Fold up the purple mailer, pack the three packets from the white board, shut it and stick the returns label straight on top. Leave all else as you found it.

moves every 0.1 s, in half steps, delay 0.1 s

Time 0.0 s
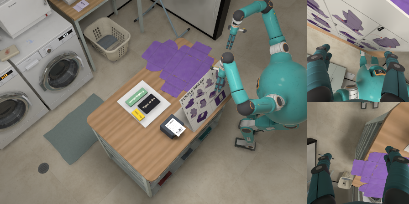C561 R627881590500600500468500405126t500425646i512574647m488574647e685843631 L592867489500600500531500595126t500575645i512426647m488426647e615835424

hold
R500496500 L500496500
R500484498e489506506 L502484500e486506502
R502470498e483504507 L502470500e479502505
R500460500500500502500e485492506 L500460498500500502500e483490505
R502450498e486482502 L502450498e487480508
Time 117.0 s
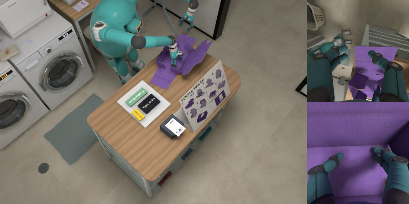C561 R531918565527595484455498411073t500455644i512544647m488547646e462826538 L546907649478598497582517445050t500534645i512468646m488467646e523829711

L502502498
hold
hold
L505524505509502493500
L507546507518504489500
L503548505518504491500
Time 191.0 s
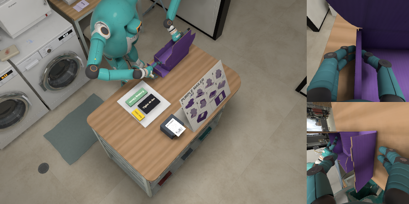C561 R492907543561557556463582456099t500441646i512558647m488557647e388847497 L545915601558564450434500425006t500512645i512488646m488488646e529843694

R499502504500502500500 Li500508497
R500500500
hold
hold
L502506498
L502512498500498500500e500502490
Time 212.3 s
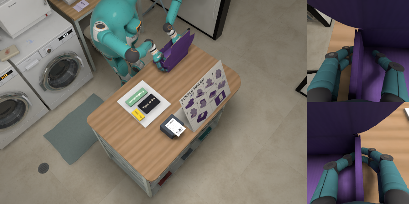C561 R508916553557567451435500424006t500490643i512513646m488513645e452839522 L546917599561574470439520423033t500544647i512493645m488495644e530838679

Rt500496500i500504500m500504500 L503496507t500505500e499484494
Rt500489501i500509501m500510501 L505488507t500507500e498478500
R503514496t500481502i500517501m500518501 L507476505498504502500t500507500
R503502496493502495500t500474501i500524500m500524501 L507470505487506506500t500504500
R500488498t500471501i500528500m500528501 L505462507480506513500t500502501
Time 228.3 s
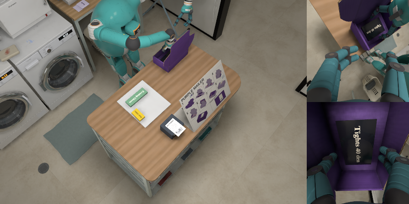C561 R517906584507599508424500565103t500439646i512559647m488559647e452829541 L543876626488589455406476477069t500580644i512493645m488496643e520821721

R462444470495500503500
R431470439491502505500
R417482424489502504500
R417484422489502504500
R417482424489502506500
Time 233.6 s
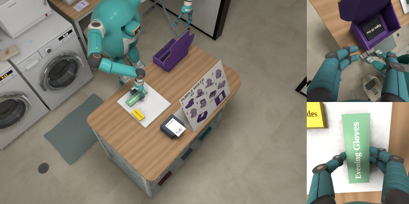C561 R454916493485598485429500571052t500465645i512534647m488534647e395827504 L543876626488589455406476477069t500580644i512493645m488496643e520821720

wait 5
R500488500
R500466500
R502440500
R502418502
R507412517
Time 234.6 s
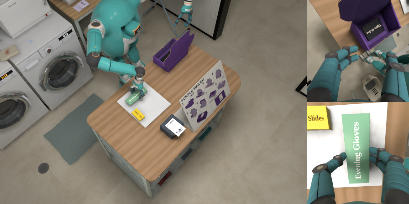C561 R454909493485598485429500571052t500465645i512534647m488534646e394824505 L543876626488589455406476477069t500580644i512493645m488496643e520821721

R518422543500498500500
R529446571e526468514
R538472595500498502500e546472517
R542488606500496502500
R544492608500496500500
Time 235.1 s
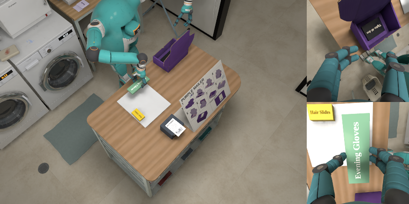C561 R460892508486598485428500570052t500465645i512534647m488534646e397816508 L543876626488589455406476477069t500580644i512493645m488496643e520821720

R542492608500498500500
R542490608500498500500
R544494606500496500500e573486538
R547496602500496498500e576486544
R552498595
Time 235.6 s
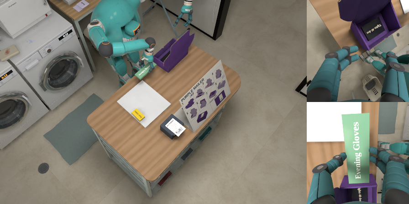C561 R472890537486598484426500567052t500465645i512534647m488534646e417812516 L543876626488589455406476477069t500580644i512493645m488496643e520821720

R557502588500498500500
R562502580
R566508571
R569510567
R569510565500498498500
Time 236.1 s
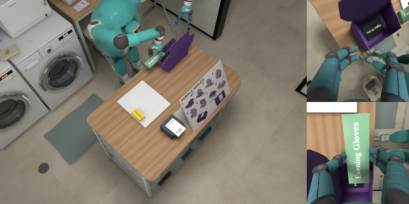C561 R489890561486598484425500566052t500465645i512534647m488534646e438814530 L543876626488589455406476477069t500580644i512493645m488496643e520821720

R569510563
R571512564
R571512564
R569510563500498498500
R553508551
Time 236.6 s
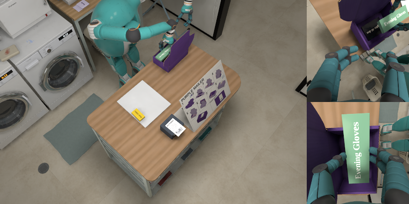C561 R509893578486598484424500565052t500465645i512534647m488534646e455821550 L543876626488589455406476477069t500580644i512493645m488496643e520821720

R525504524
hold
hold
hold
hold
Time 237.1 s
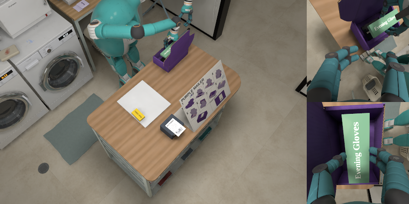C561 R516894585487598484424500565052t500465645i512534647m488534646e460825559 L543876626488589455406476477069t500580644i512493645m488496643e520821720

R505522497
R507546493
R505560495
R504558499
R500552500
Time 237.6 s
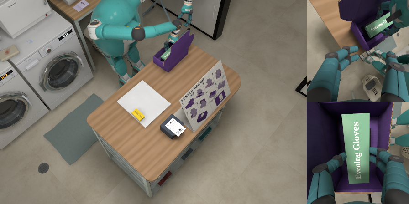C561 R517903584487598484424500565052t500465645i512534647m488534646e461830559 L543877626488589455406476477069t500580644i512493645m488496643e520821721

R500544500
R500534500
R500524500
R500510500
hold
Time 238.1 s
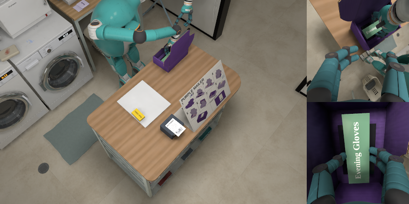C561 R517914584487598484424500565052t500465645i512534647m488534646e462836560 L543876626488589455406476477069t500580644i512493645m488496643e520821721

hold
R500502500t500509499i500493499m500493499
Rt500501500i500499500m500499500
Rt500498500i500502500m500502500
Rt500498500i500503500m500503500
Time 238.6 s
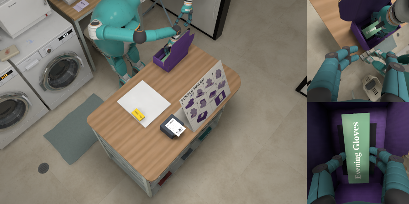C561 R517914584487598484424500565054t500463646i512534647m488534646e462836560 L543876626488589455406476477069t500580644i512493645m488496643e520821721

Rt500497500i500504500m500504500
Rt500493500i500508500m500508500
Rt500491500i500508500m500510500
Rt500494500m500511500
Rm500509500
Ri500502500
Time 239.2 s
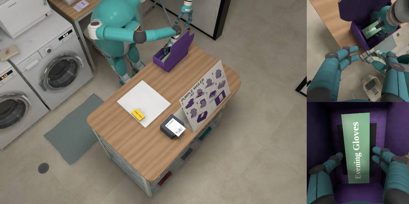C561 R517914584487598484424500565072t500454646i512543647m488544646e462836560 L543876626488589455406476477069t500580644i512493645m488496643e520821721

Rm500501500
Rm500497500
R500492500m500496500
R500480500
R500466500
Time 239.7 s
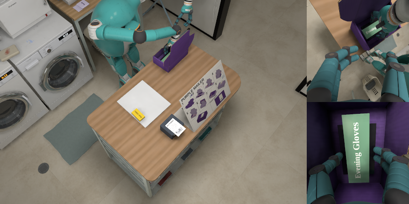C561 R517913584487598484424500565074t500454646i512545647m488546646e462836560 L543876626488589455406476477069t500580644i512493645m488496643e520821721

R498450502
R497438504
R495430503
R480442487502492500500
R448464456504478499500e457450425
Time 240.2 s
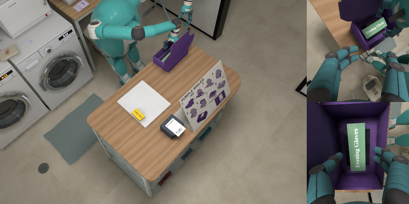C561 R516897584487598484423500564074t500454646i512545647m488545647e460827559 L543876626488589455406476477069t500580644i512493645m488496643e520821721

R426482432507468495500e437452395
R415484422509464495500
R411484422509462495500
R409484421509460495500
R412484418509460497500
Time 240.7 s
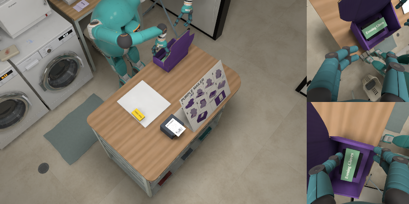C561 R495892566498599487407503537074t500454646i512545647m488545647e442816532 L543876626488589455406476477069t500580644i512493645m488496643e520821720

R421488411508460499500
R432492403508462499500
R447500395510466502500
R460504389508466503500e413516460
R469506384507468505500e429514473
